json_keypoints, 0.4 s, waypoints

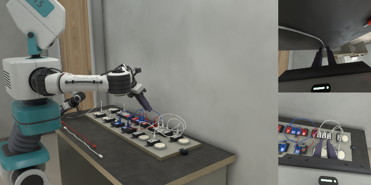R 554 -234 180, 58 -1 -82, 0 -100 2, 18. L 304 521 18, -37 73 -58, -89 -45 0, 19. Base. Camera -234 -1322 554, 55 81 -21, 82 -56 -3
{"right": {"points": [484.7, -232.6, 277.8, 554.1, -215.0, 179.5, 554.0, -253.5, 180.1]}, "left": {"points": [348.5, 433.4, 86.8, 286.6, 512.1, 17.8, 321.0, 529.6, 17.7]}, "base": [0.0, 0.0, 0.000]}

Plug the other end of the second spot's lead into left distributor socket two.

{"right": {"points": [484.9, -232.8, 277.8, 554.3, -215.3, 179.6, 554.2, -253.8, 180.2]}, "left": {"points": [348.7, 433.7, 96.4, 295.5, 515.9, 26.3, 313.2, 525.1, 26.4]}}
